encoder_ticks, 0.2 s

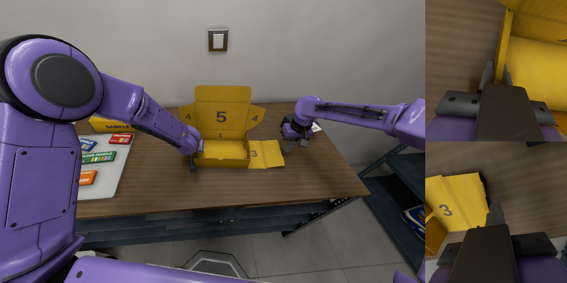R joints 123 28 32 81 -30 -71 41, 581 -257 50, 0 0 -100, 8 -100 0, 0. L joints 138 -1 19 112 -88 -24 111, 545 142 24, 49 6 -87, 8 -100 -2, 14. Torso joints 717. Base. Head 7 49. Camera 125 9 580, 65 8 -76, 12 -99 0
3451,2370,2410,2971,1710,1238,2517,0,3623,2039,2263,3322,1044,1774,3316,14,717,0,0,2048,2127,2609

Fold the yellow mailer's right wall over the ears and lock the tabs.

3407,2351,2405,2959,1691,1284,2509,0,3612,2023,2257,3318,1020,1771,3347,12,717,0,0,2048,2127,2609
